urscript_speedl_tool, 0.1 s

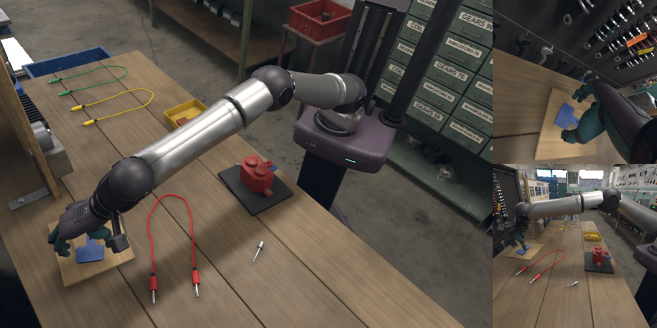R -274 684 407, -5 99 13, -97 -2 -23, 69, tips 15 4 124, 24 88 125, 6 89 125, -10 40 66, -21 39 59. Base. Camera 741, 7 71 71, 100 -9 0

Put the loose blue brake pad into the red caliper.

speedl(in_tool([0.011, 0.005, 0.078, -0.04, 0.00, 0.00]), a=5)
rq_move(72)
set_thumb([0.000, 0.000, 0.000])
set_index([0.000, 0.000, 0.000])
set_middle([0.000, 0.000, 0.000])
set_ring([0.000, 0.000, 0.000])
set_little([0.000, 0.000, 0.000])
set_base([0.000, 0.000, 0.00])
